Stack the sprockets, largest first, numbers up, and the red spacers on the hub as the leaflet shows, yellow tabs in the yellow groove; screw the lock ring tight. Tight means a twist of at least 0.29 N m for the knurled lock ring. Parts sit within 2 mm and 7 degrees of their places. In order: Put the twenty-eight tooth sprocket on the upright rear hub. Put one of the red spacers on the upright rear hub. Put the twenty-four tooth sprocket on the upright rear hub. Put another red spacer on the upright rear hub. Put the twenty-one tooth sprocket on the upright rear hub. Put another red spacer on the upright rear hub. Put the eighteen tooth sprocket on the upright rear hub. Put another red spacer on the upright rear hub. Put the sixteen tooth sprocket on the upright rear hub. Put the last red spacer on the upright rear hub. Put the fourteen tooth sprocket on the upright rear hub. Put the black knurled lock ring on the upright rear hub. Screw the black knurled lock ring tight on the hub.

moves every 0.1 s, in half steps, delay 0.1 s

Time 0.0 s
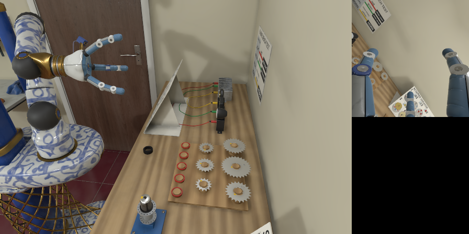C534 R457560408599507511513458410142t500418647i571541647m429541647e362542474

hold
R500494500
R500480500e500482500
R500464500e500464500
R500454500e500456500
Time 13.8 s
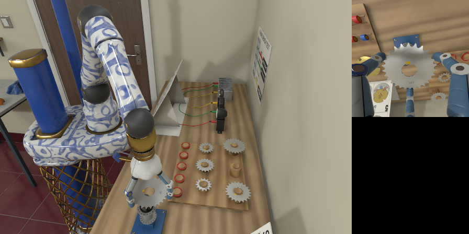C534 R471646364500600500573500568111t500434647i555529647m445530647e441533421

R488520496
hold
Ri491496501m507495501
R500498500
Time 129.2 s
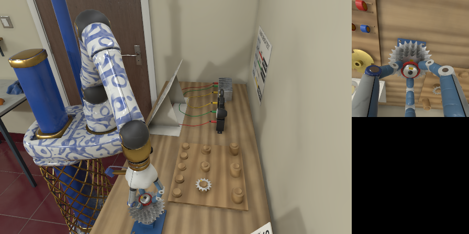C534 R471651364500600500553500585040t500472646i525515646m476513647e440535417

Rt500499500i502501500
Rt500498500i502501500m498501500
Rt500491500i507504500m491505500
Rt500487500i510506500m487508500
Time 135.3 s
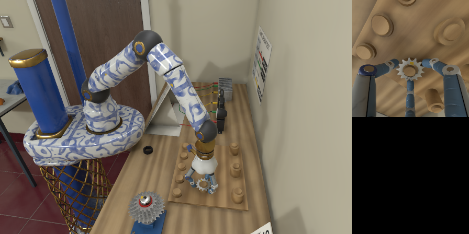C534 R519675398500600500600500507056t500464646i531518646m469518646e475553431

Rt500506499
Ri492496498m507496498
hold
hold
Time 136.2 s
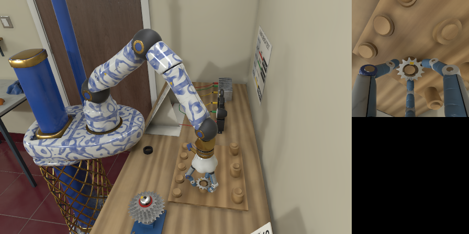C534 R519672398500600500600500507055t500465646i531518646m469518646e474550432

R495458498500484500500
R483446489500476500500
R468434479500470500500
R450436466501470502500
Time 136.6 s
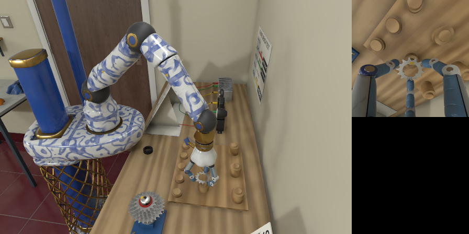C534 R517662396501600500598500521055t500465646i531518646m469518646e466543432

R436444456501470502500
R428452451501470502500
R426456449501470502500
R426460449501470502500
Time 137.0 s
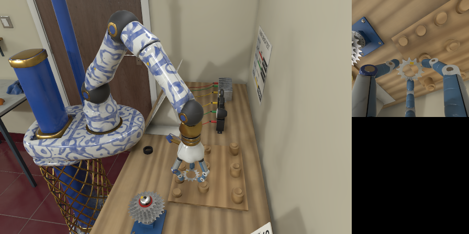C534 R501649385500600500589500545055t500465646i531518646m469518646e454536429

R425464448501470502500
R420470445501470502500
R420476445501470502500
R421486443500470500500
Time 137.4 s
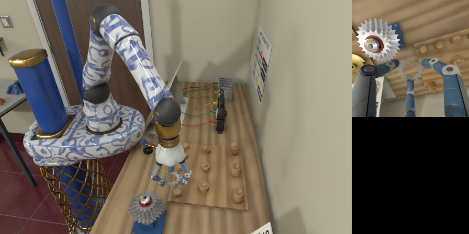C534 R484642374500600501577500564055t500465646i531518646m469518646e444532425

R422498444501468502500
R439516458499470503500
R461530473498472501500e497510480
R481530488500476500500
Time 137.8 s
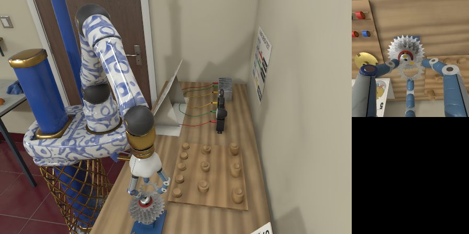C534 R472644365499600501562500578055t500465646i531518646m469518646e439533420

R495520498501482502500
R500510500
R502502499498498501500
hold
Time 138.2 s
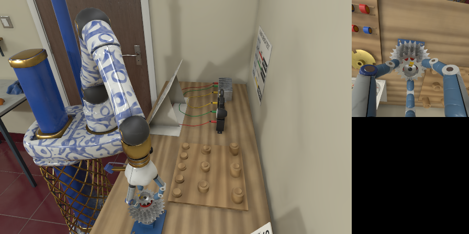C534 R470648364499600501553500585055t500465646i531518646m469518646e440534418

hold
R500502500
R500506500
R500508500
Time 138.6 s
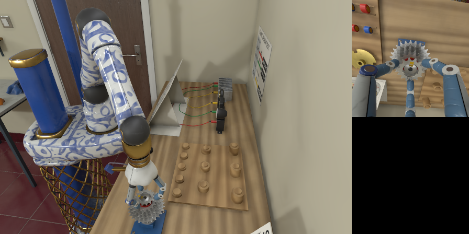C534 R470649364499600500553501585055t500465646i531518646m469518646e440534418

R500510500
R498508501
R500506500
R500504500
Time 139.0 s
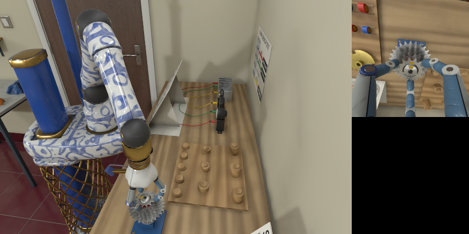C534 R470650364499600500553501585055t500465646i531518646m469518646e441535417

hold
hold
Rm507497499
hold
R500500500
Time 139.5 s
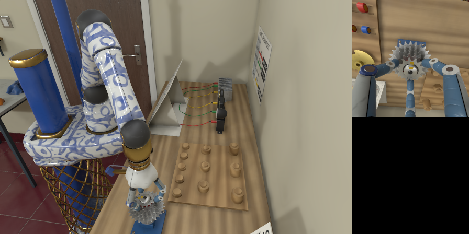C534 R470651364499600500553501585056t500465646i531518646m469518646e441535417

hold
R500502500
hold
R500502500
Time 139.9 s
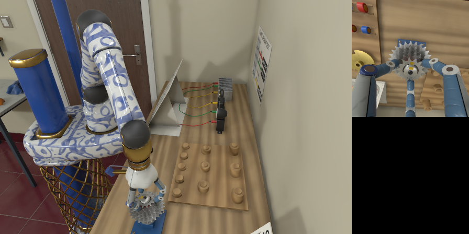C534 R470651364499600500553501585055t500465646i531518646m469518647e441535417

hold
hold
R500500500
R500502500
hold
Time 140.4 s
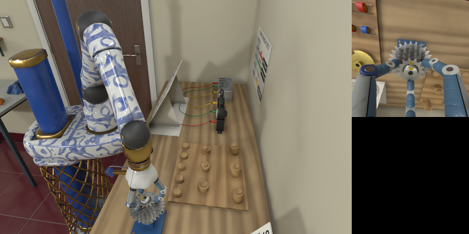C534 R470652364499600500553501585055t500465646i531518646m469518647e441535417

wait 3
Ri492496498m507495498
Rt500503499i496498499m503498499
Rt500501500i500499500m501500500
Rt500499500i501500500m499501500
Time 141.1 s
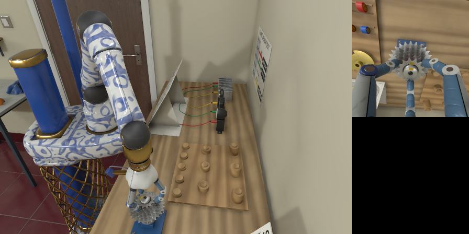C534 R470652364499600500553501585057t500464646i532519646m469519647e441535417

Rt500498500i501501500m499501500
Rt500498500i502501500m498501500
Rt500497500i502502500m498501500
Rt500495500i503502500m496502500
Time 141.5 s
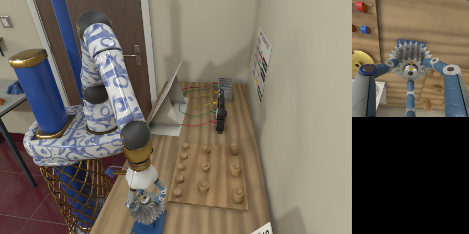C534 R470652364499600500553501585062t500461647i534520646m466520647e441535417

hold
Ri502501500
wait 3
R500498500
R500494500
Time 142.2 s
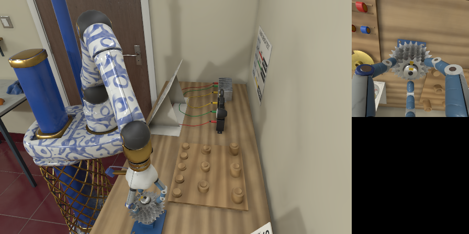C534 R470652364499600500553501585068t500458647i536521646m464521647e441535417

R500486500
R500476500
R500472500
R500472500
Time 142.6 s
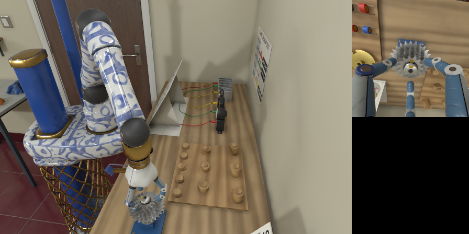C534 R470647364499600500553501585068t500458647i536521646m464521647e440533419

R500480500
hold
R500498500
hold
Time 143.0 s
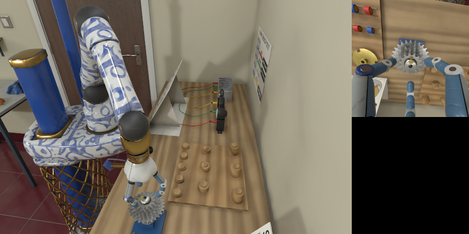C534 R470644364499600500553501585068t500458647i536521646m464521647e439533420

hold
B496500500
B486500500
R496498501 B471500500
B458500500
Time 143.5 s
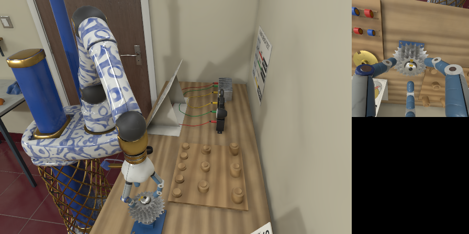C534 R464645364498600500553501585068t500458647i536521646m464521647e433533420

B449500500
B444500500
B444500500
B449501500
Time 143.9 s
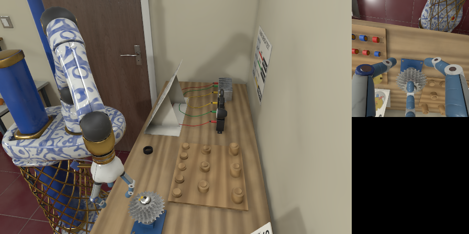C534 R438644364499600500553501585068t500458647i536521646m464521647e410533420

B458501500
B471500500
B486499500
hold
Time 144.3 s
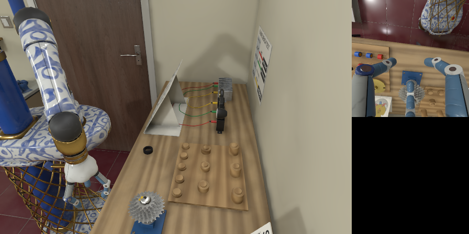C534 R428644364499600500553500585068t500458647i536521646m464521647e397533420

hold
hold
hold
hold
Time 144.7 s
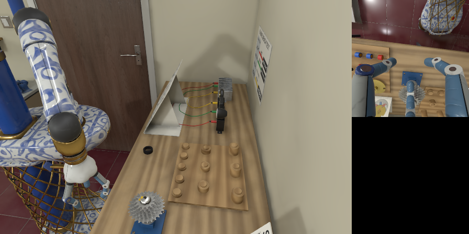C534 R428644364499600500553501585068t500458647i536521646m464521647e397533420

hold
hold
R505500515500496500500t500502500i499499500m502499500
R512500536500494500500i497498500m503498500
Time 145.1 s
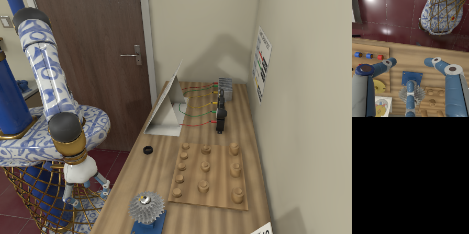C534 R429645366499600500552501585067t500459647i536521646m464521647e397532421

R520500559500492500500t500510498i487492497m513492497
R527500578500488500500t500501500i499499500m501499500
R531498591500488500500t500509498i490494497m510494497
R534498598502488499500t500498501i504502501m496502501
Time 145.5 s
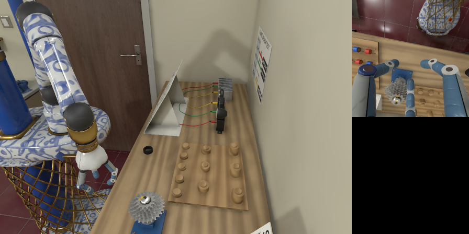C534 R435644383499600499545501589049t500466645i527516645m473516645e396528429

R533500603502488499500i504502501
R535500602502488499500
R535500602502488499500
R535500602502488499500
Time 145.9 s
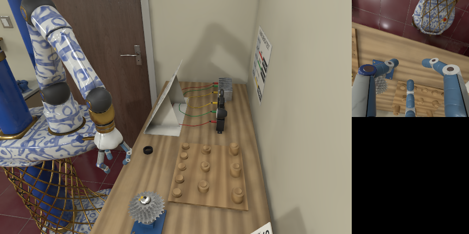C534 R441644403499600499538501593059t500462647i532519646m468519646e396525439

R535500602503488501500
R535500602503490501500
R535500602502488499500
R533500603502488499500
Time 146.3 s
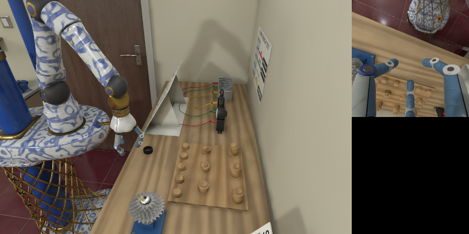C534 R449645427499600500528501596059t500462647i533519646m468519646e396523446

R535502602502488499500
R535506602502488499500
R533524596502488499500
R529544585502488499500
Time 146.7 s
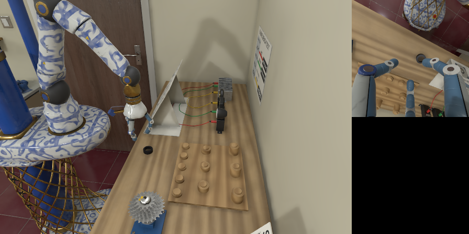C534 R456647446499600499521501598059t500462647i533519646m468519646e401524451

R524572564502488499500
R514590540501490497500
R506586517501490497500
R501572504501488497500
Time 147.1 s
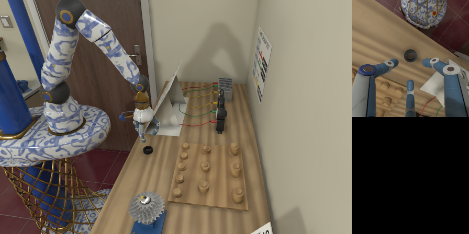C534 R459666456499600500512500599059t500462647i533519646m468519646e416532452

R499548498499490498500
R499528498500494500500
R500512500
hold
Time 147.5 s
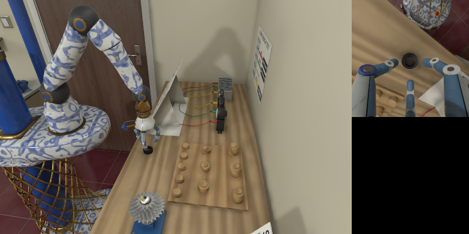C534 R459671456499600500508500600059t500462647i533519646m468519646e422536451

hold
hold
R497508499
R497520497
R499534496
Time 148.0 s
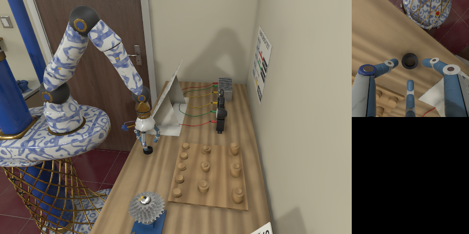C534 R459672456499600500508500600059t500462647i533519646m468519646e424537451

R501544496
R499536498
R498518501
hold
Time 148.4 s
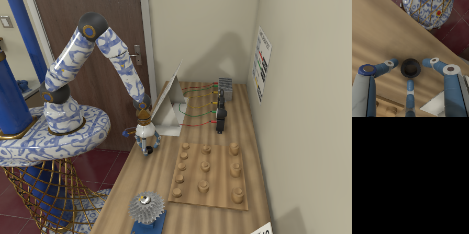C534 R459680456499600500508500600059t500462647i533519646m468519646e429542451

hold
hold
Rt500505500i496498500m504498500
Rt500511500i491495500m509495500
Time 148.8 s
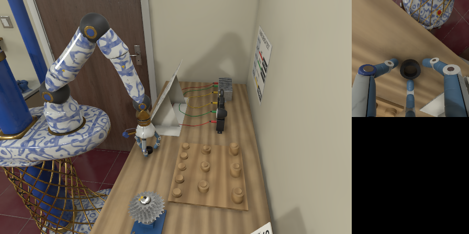C534 R459680456499600500508500600055t500465647i531518646m469518646e429542451

Rt500512500i490495500m510494500
Rt500505500i491495500m508495500
Ri496498500m499500500
Rt500505498i495497498m506497498
Rt500515494i485492493m517491492
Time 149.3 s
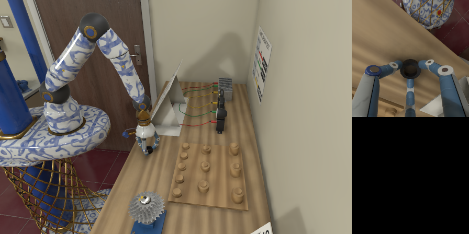C534 R459680456499600500508500600041t500472647i524514647m475514647e429542451

Rt500517493i482490491m521488490
R500498500
R500494500t500516494i481489491m520488490
R500486500t500518493i479487489m523486489
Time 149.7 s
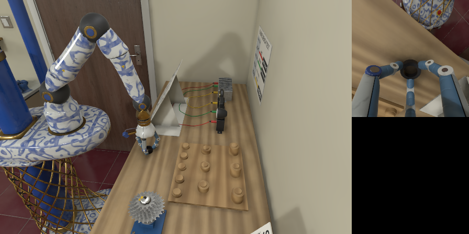C534 R459680456499600500508500600038t500474646i523514646m476514646e429542451

R500478500t500520491i477486487m525485486
R500470500t500521491i475485486m526484486
R500462500
R499448498
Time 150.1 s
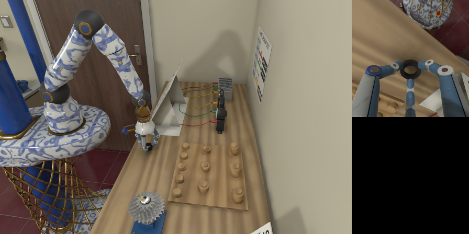C534 R459672456499600500508500600037t500474646i523513646m476514646e424537451

R500428500
R499412498
R500404494
R503406478
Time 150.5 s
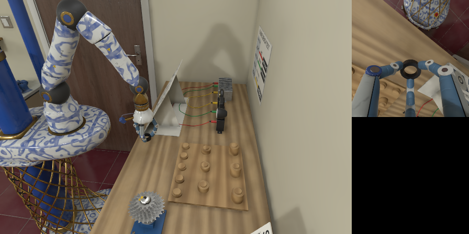C534 R459653455500600500508500600037t500474646i523514646m476514646e410528451

R507416453
R509438429
R511464409
R512482401500500500500
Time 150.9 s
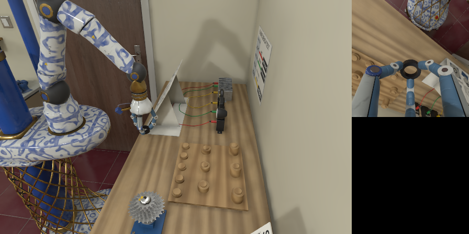C534 R460642441500600500508500600037t500474646i523514646m476514646e401525448

R513494396
R513498396
R511500397
R512500399
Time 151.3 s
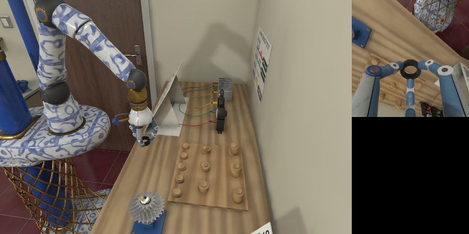C534 R464641416500600501507499600037t500474646i523514646m476514646e404528439

R514500398
R514500398
R512498399
R511498397
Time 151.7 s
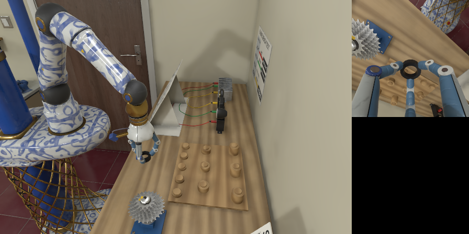C534 R467641394500600501508499600037t500474646i523514646m476514646e407533429

R512500399
R512500399
R512500399
R511504408
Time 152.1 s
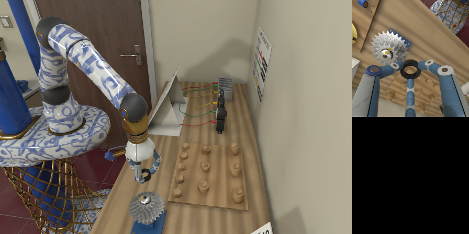C534 R469641372499600501508499600037t500474646i523514646m476514646e411541418

R511510427
R507516453
R503518478
R500512494
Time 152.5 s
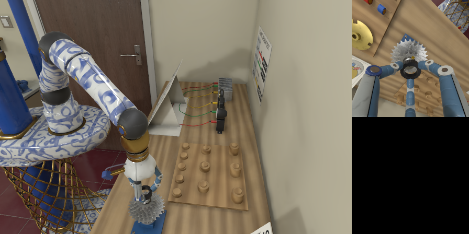C534 R470645364500600501508499600037t500474646i523514646m476514646e414548411

R500504500
hold
hold
R500502500
R500506500
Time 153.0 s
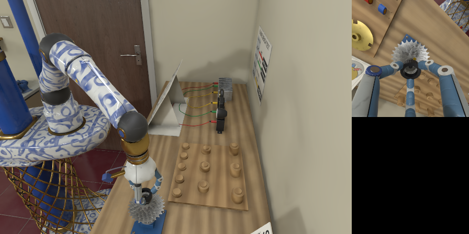C534 R470645364500600500508500600037t500474646i523514646m476514646e414548411

R499510498
R499510498
R499508498
R498504501
